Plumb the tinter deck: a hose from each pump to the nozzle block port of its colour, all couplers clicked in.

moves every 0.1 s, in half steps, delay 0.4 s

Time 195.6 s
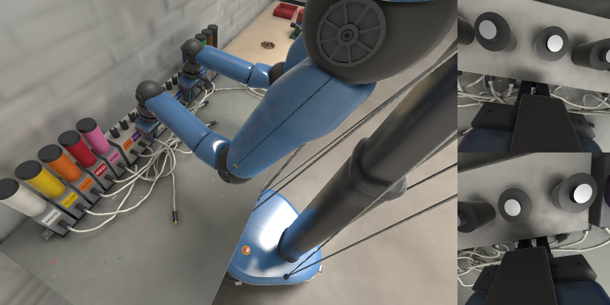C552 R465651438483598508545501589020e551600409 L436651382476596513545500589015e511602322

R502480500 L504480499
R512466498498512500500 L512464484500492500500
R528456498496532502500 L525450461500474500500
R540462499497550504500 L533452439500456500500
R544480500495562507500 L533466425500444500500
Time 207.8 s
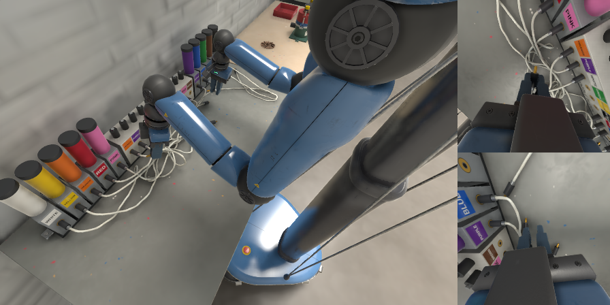C552 R496648448488599509590515459017e572605405 L449636357476597493474501597014e521605314

L524512596502544502500
L521528590502534500500
L514544579502524500500
L498552551502514500500
L485554522
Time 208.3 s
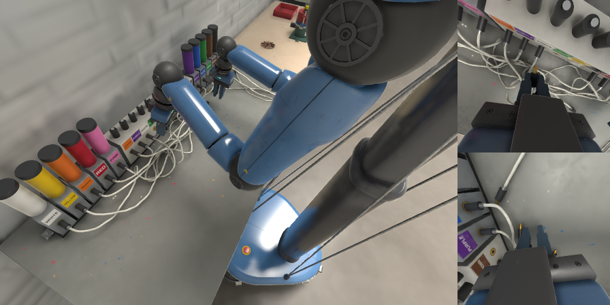C552 R497652448489599510590514459017e573605405 L451638383473596508530501595014e517603322

L485538506
L492516501
hold
hold
hold
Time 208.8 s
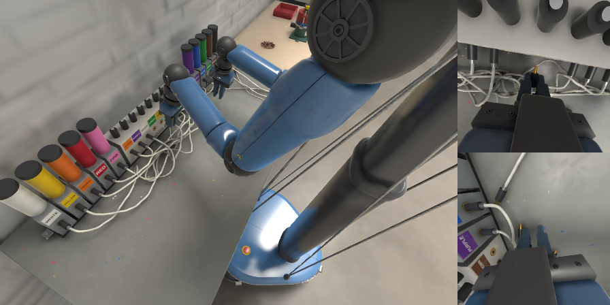C552 R497652448488599509590514459017e573606405 L451650398476596512545500589014e514601328

hold
hold
L492500503
L485500506
L481500508
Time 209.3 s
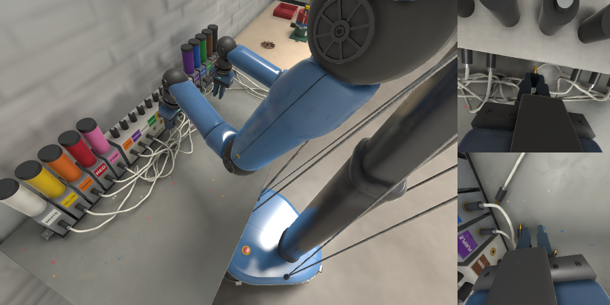C552 R497652448488599509590514459017e573605405 L451651398475596513545500589014e514601328

L481500510
L479498511
L473500511501500504500
L464502517503500508500
L451502524505500511500
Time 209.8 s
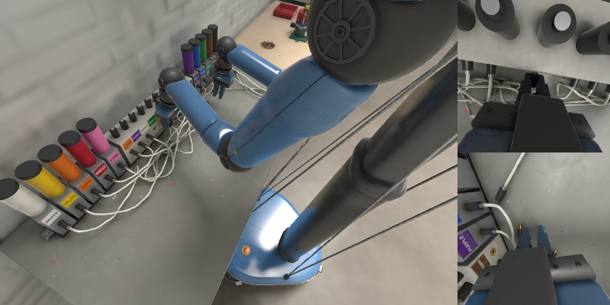C552 R497652448488599509590514459017e573605405 L447651400476596513545500589014e512600330

L454504522
L456504520
L475502511505500505500
L494500503502500502500
L504500498500500500500
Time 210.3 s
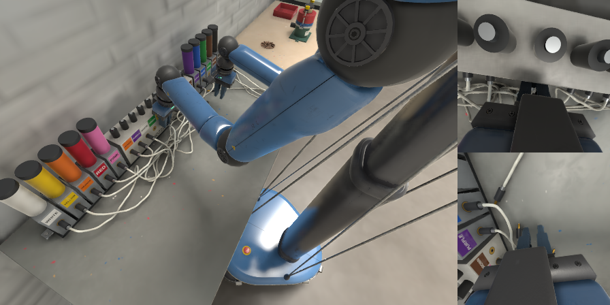C552 R498651447488599510590515459017e573605404 L445651401475596512545501589014e509598333

L507500495
hold
L505500495
hold
hold
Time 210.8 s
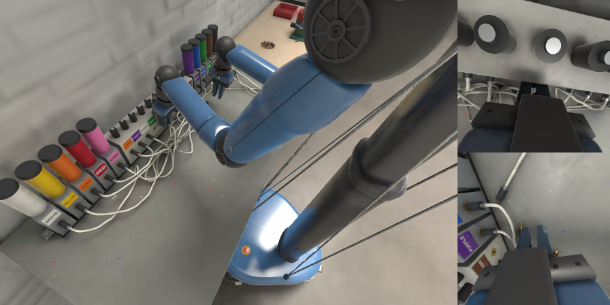C552 R496652448489599509590514459017e572606405 L445651401475596512545500589014e510599331

L507500495500500498510
hold
hold
hold
hold
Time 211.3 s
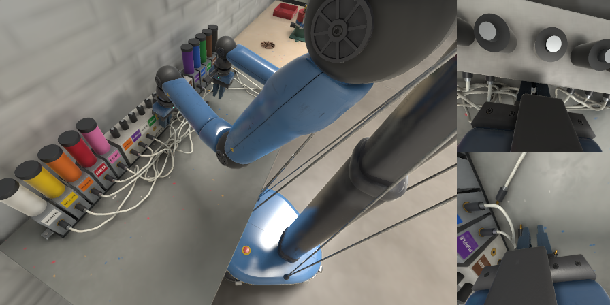C552 R496652448489599509590514459017e573605405 L445651401475596513545500589014e510599331

hold
L500498500
L502488500
R498502500500502502504 L507474495
R496506499501504504500 L520456479498500498500
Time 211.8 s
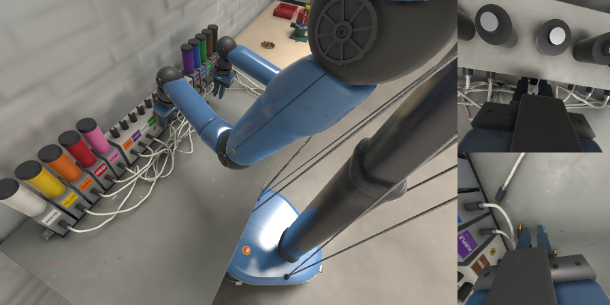C552 R497652448488599510590515459017e573605405 L446651400475596513545500589024e511599331

R494512499503508508500 L531444462497500494500
R486524498506516515500 L542448446497498492500
R478534499507524521500 L546458434495498489500
R468530504506522519500 L544464430493500489500
R461520509506514515500 L540470434493500489500
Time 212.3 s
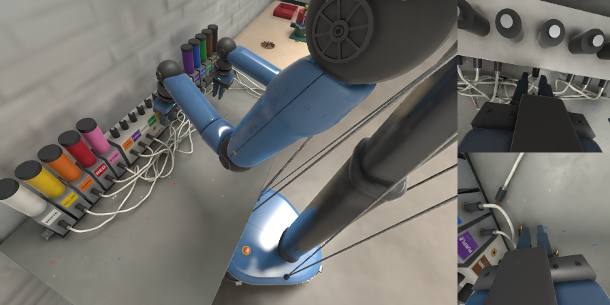C552 R495654448484598512587519455021e574606404 L451641395478597512545500589024e513601328

R463510511505508509500 L530480452495500491500
R473502511 L520486467497500492500
R485498508 L512492482
R492498503 L505498491
hold
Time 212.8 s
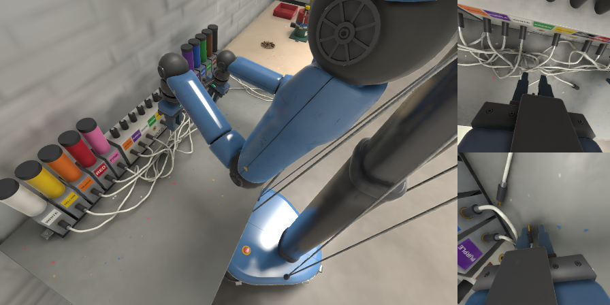C552 R487660449474595519576533444021e574606403 L461633380486599507545500589024e519604320

L500500500
hold
hold
R495502505507500511500
R491506507517500522500
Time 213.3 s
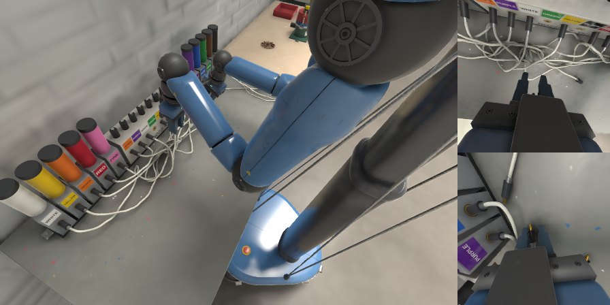C552 R485660450473594520576533444021e573605404 L463632377488599507545500589024e520604318

R491504507519500526500
R491502507517500524500
R493506505510500513500
R494510501
R496508499
R498504498500500500500
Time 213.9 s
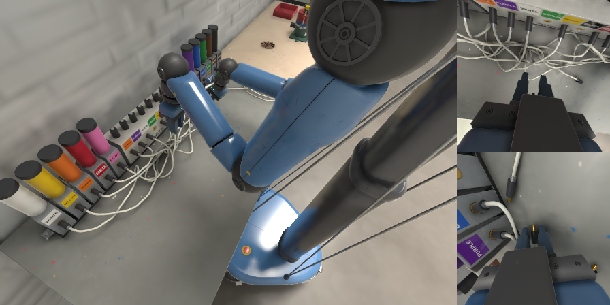C552 R483661451458585531568552449021e580606400 L463632377488599507545500589024e520604318

hold
R498502500
hold
hold
R493498493498492496500
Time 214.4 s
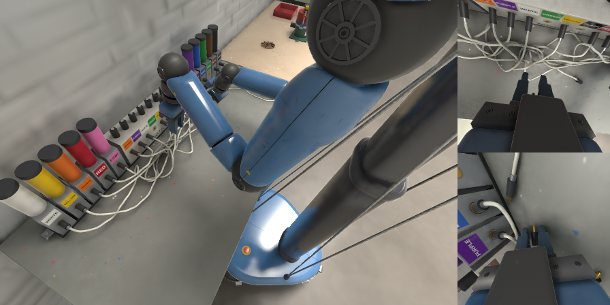C552 R483662451456584533567555450021e581606400 L463632377488599507545500589024e520604318

R488498485495484495500
R488500481489480491500
R490502481482480488500
R494504485480488484500
R502506488482496482500
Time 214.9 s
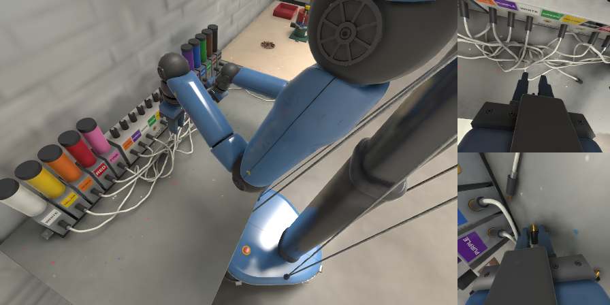C552 R482662450456585529571553453021e580606400 L463632377488599507545500589024e520604318

R507504489484502482500
R509502489486506484500
R507502493491504489500
hold
hold
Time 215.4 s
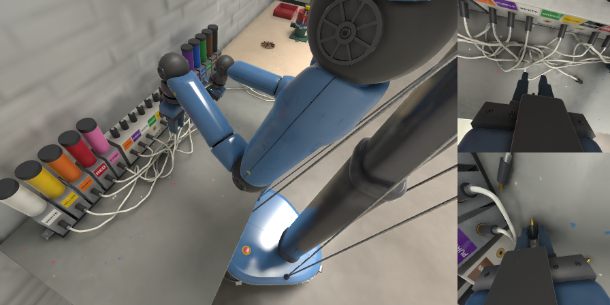C552 R481663446466593512580536451021e573606404 L463632377488599507545500589024e520604318

hold
R500500500500498500479
hold
hold
hold
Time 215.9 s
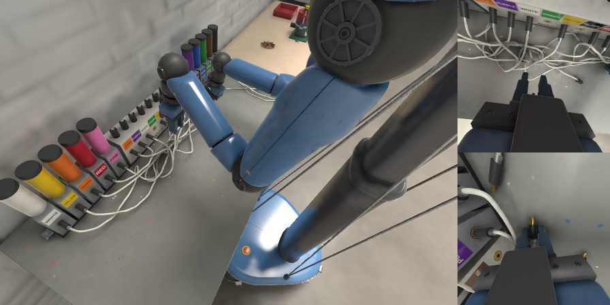C552 R482663445470595509580530448021e571605405 L463632377488599507545500589024e520604318

hold
hold
R512498497499500494500 L507502509498512500500
R524492495498498488500 L515506520498526498500
R540484497501492480500 L527510535500546498500
R551474504505482473500 L534512546500564498500
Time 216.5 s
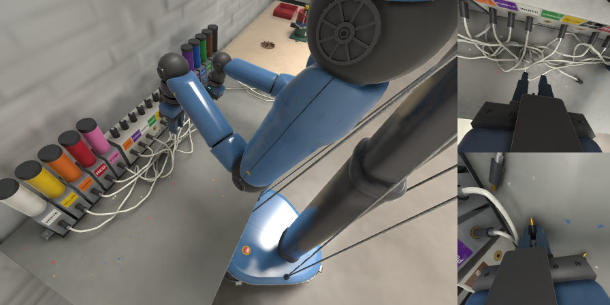C552 R482663446470595509581530449014e572605405 L463632377488599507545500589024e520604318

R540462515509466475500 L541512553498572498500
R526454529511452478500 L541512555496574499500
R519452536516446480500 L541514555498576498500
R515456536516446484500 L541516555498576498500
R510464533515444488500 L539516554496574499500
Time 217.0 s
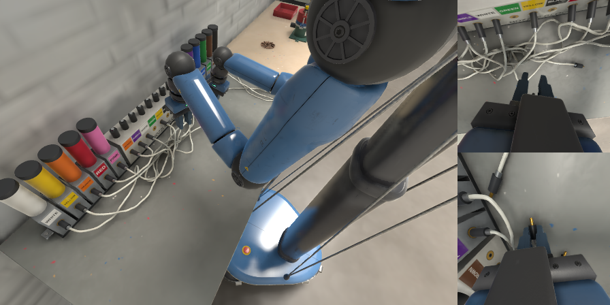C552 R492657446486599509591516463014e571605405 L470635387493599509581500559024e519604322

R506474531515442492500 L539516552496574499500
R500484532514440496500 L539520552498574500500
R496492533512438498500 L539526550498574500500
R494494531510438501500 L536530546498574500500
R494494531510438503500 L532530542498572502500
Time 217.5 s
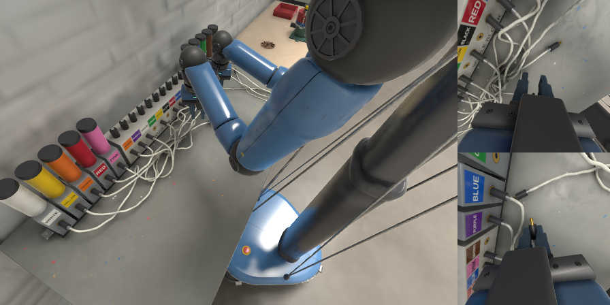C552 R495646456492598519599505516014e569605407 L481639402501600508600500490024e518601330

R494494531510440503500 L524524533498558502500
R495494527510446503500 L517514524500540500500
R498494518506464501500 L510506515500522500500
R501496508504482501500 L507502507500510500500
R501498504502492500500
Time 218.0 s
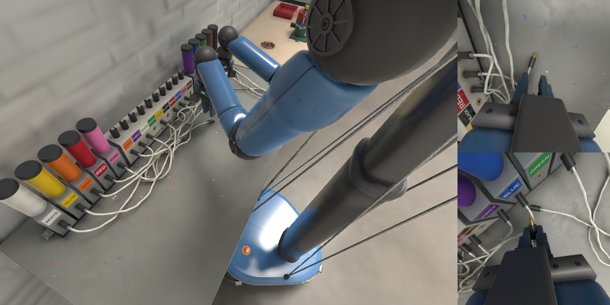C552 R494645464479596520573502568014e570605408 L490647414504600503572500431024e518598339

R500500502 L500500500
hold
hold
hold
hold
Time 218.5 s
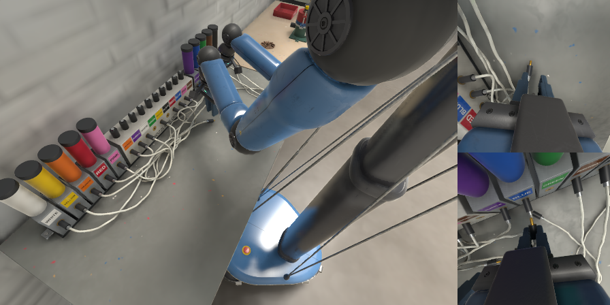C552 R493644467475595519560500580014e571605409 L492648417504600503564499423024e518597341

hold
L502498500
hold
L502500500
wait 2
L496508501497500504500
L492522501495500509500
L486540502491498511500
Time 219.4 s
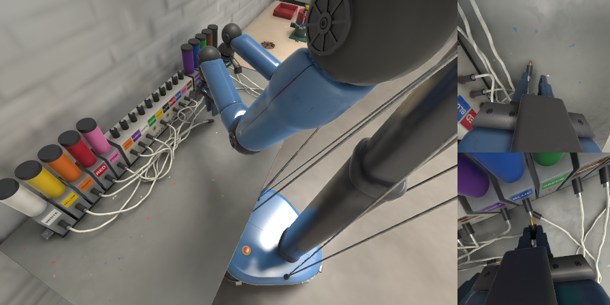C552 R493644467475595519560500580014e571605409 L492648417504600503565499424024e518597341

L482554502490496513500
L488552503
L498540500
L500522500
L500510500
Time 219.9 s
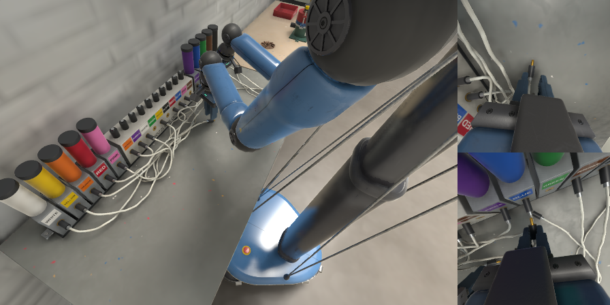C552 R493644467475595519560500580014e571605409 L489656417496600497566500425024e518596344

hold
hold
L502500500498500500476
hold
hold
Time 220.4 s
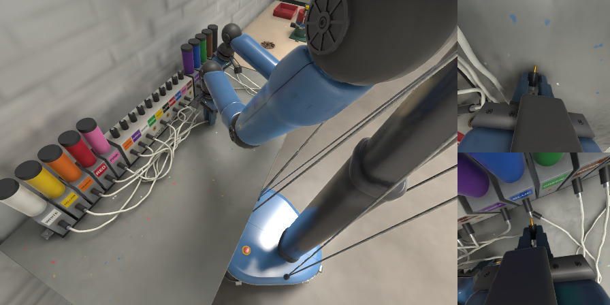C552 R493644467475595519559500580014e571605409 L488663417495600496566500425024e518596344

hold
hold
hold
hold
hold
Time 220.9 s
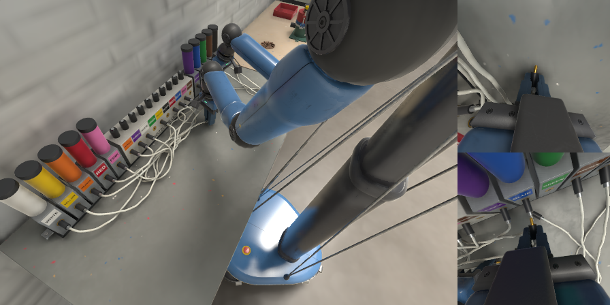C552 R493644467475595519559500580014e571605409 L488663417495600495566500425014e518595345

L498482498504496498500
L494460497507490495500
L487434492511476491500
L480418488514460486500
L472428489515444488500
L467448492513432490500
L465464496513426494500
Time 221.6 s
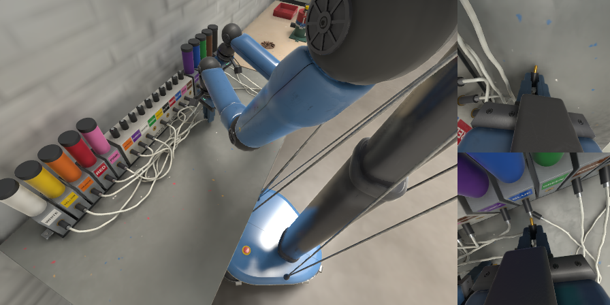C552 R493644467475595519559500580014e571605409 L487654416499600501573501432014e517597341

L466474498512424497500
L465480496512424498500
L463484491512422500500
R503500506500498500500 L458488483510424503500
R504500516500496500500 L453492478511424505500
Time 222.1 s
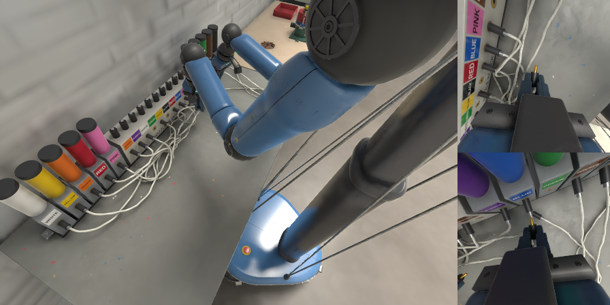C552 R493644467475595519559500580014e571605409 L478640414502599516599500488014e515599336

R504502528500492500500 L450496468511424509500
R505504538500488500500 L445500461511426511500
R508504545502486500500 L439504445509432509500
R508504547502486500500 L437508429507444509500
R506510544500486500500 L440522421505460507500
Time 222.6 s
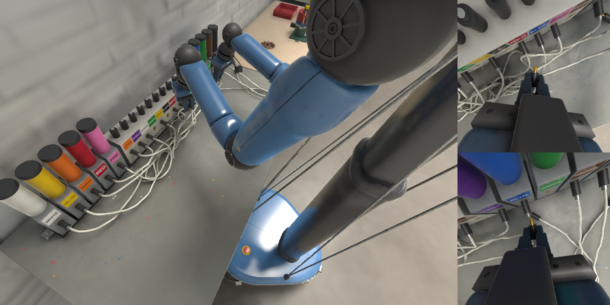C552 R494645471474595517555500583014e570604410 L464638407481596522577501564014e516601330

R501516540502488500500 L447536428503474506500
R500524530502494498500 L464550456501488504500
R499526520 L482556488
R500518512 L494540503
R501508508 L501518504
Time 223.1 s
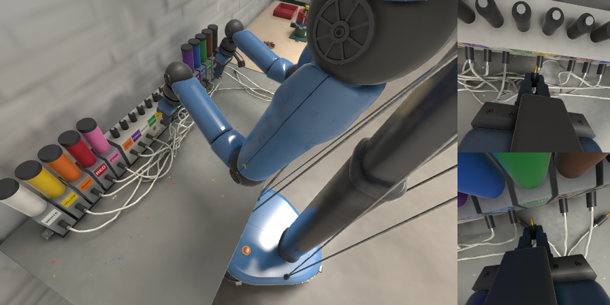C552 R494647480471595514546501589014e567603416 L449642390467593517546500589014e519604320

R501502506 L502506502
hold
hold
hold
hold
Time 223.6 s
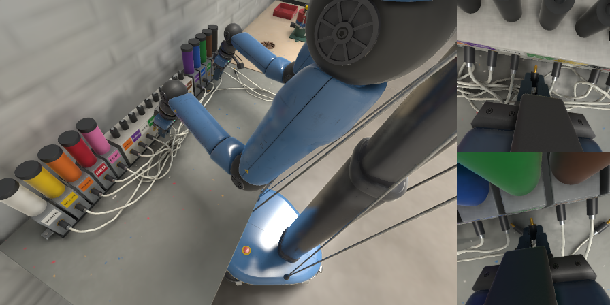C552 R494652483472595514545500589014e566602417 L446651389466593517545500589014e519604319

R493498509 L493500507500498500500
R484498514500498498500 L483500510
R482498516 L479500511500500502500
R482500514 L479500511
R480500515 L479500513
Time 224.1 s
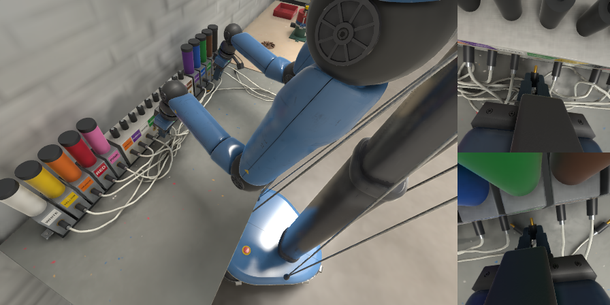C552 R493651483472595514545500589014e565602418 L446651389467593517545500590014e519604320

R474498517502500504500 L473498513501500504500
R457500526505500507500 L455500524503500508500
R440502534507500511500 L438502532505500511500
R444502533 L440502532507500511500
R450502533 L447502529
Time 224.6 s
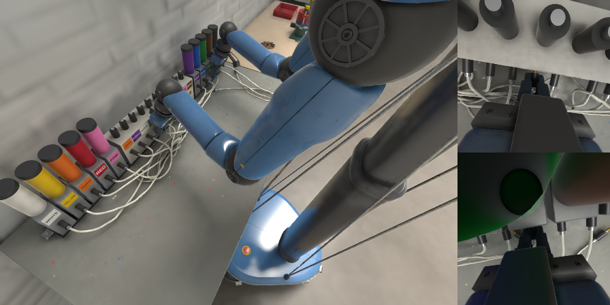C552 R489652485473595513544501590014e561600422 L442651391466593516545501589014e515602323

R474500519505500505500 L472500518503500506500
R499498506502500500500 L499498504500500500500
R508498501 L508498497
R510498499502500502500 L511498495500500500500
R508498499 L509498495
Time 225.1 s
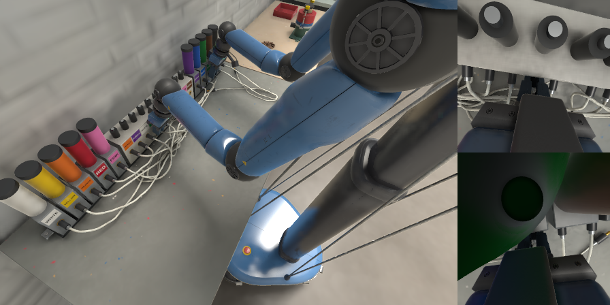C552 R488652486472595513544501590014e559599423 L440651392465592517545500590014e513602325

R506498499502500500500
hold
hold
R508498499500500500510 L509498495500500498510
hold
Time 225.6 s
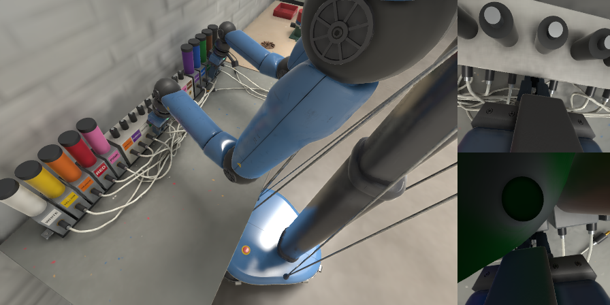C552 R488652486472595514544500590014e561601421 L440651392466592517545500590014e515603323

hold
hold
hold
hold
R500498498 L502498500
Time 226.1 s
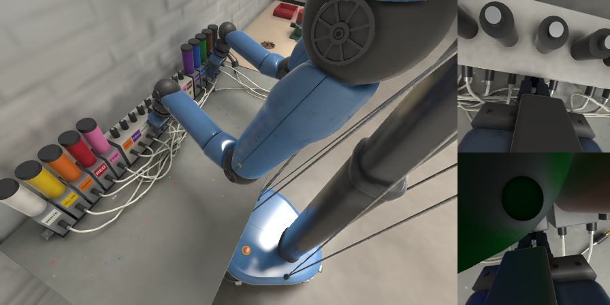C552 R488652486472595514544500590014e562601421 L441652392466592517545500590016e515603323

R502486498 L502490498
R509472493500496498500 L507476493
R526468483500474500500 L515458474
R541476473500450500500 L522446453498500498500
R546494468500436500500 L523450431497500494500
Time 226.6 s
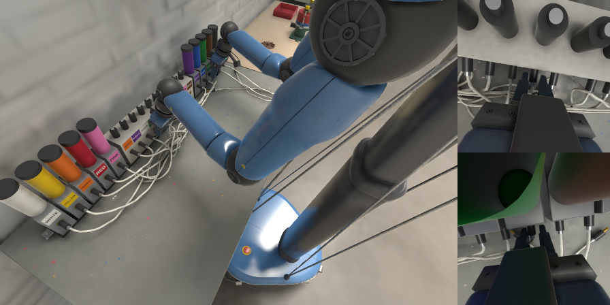C552 R490650486472595514544500590024e562601421 L443650391466593517545500589024e516603322

R542512468500432500500 L518460417497500494540
R531516476500444500500 L513470412495500495540
R520514483500460500500 L511474410495498493540
R511508491500478500500 L511474414497498492540
R506504497500490498500 L512474420497500492540
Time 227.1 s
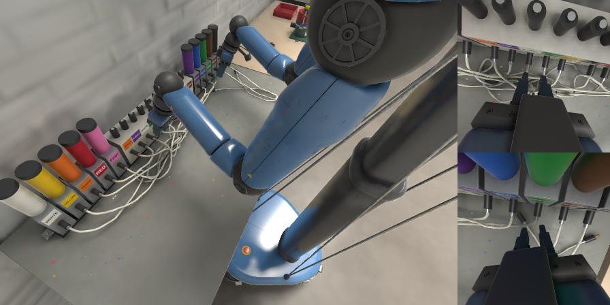C552 R500646479469595501500499600024e568603418 L447638376469594516545500589024e521605314

L510480438495500495540
L505488459
L503494477498500498500
L501498490
hold
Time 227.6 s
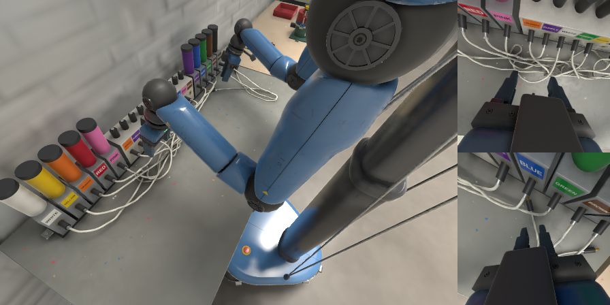C552 R503649477470595494480500598024e569603418 L451631355474596513544500590064e527606307

hold
hold
hold
R498508498500498500496
R494518497
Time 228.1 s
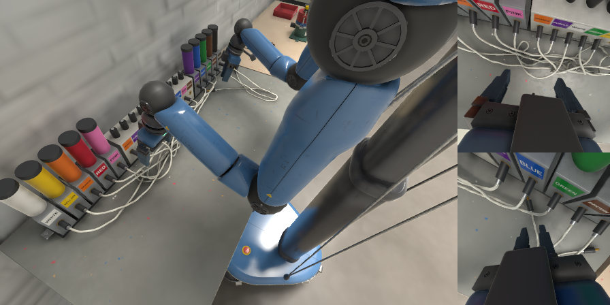C552 R503649477470595494480500598024e569603418 L451630352475596512544500590094e528606307

R488532498500496500500
R485546496500494500500
R487552496498494500500
R492550497
R498534498500498502500
R500518500
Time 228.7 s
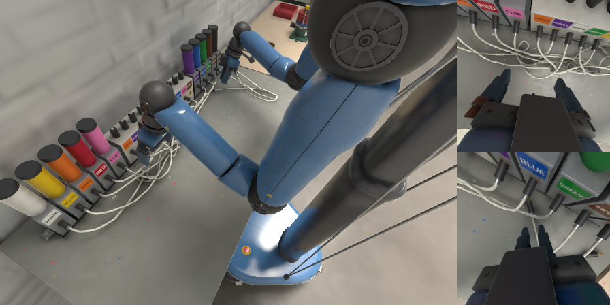C552 R501654476470595493477500597020e568603418 L451630352475596512544500590094e528606307

hold
hold
R500500500500500500487
hold
hold
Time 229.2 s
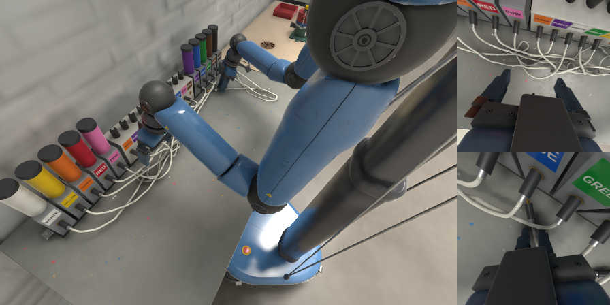C552 R499664476470595492475500597020e568602419 L451630352475596512544500590094e528606307

hold
R500498500500500500497
hold
R500500500
hold
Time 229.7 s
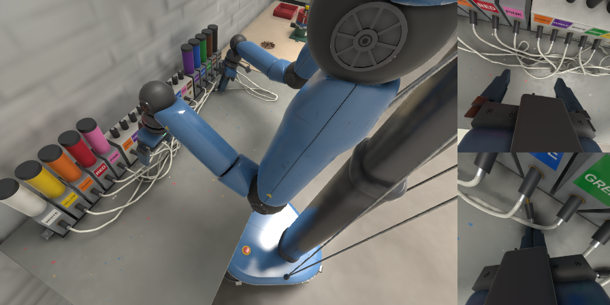C552 R499664476470595492475500597005e568602419 L451630352475596512544500590094e528606307

hold
R506498499502506500500
R512498497502510498500
R521498493500518498500
R529498492500524498500
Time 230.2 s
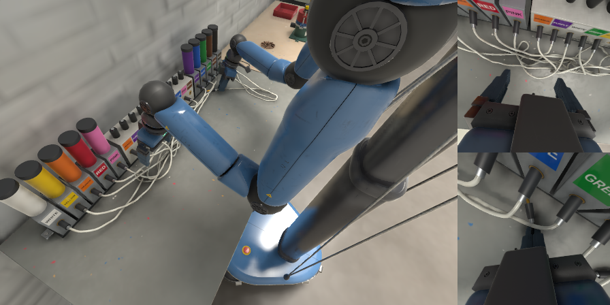C552 R499664476470595492475500597004e568602419 L451630352475596512544500590094e528606307

R533500492499528496500
R531500494499526496500
R522502495500518498500
R512502497500510498520
R504500499
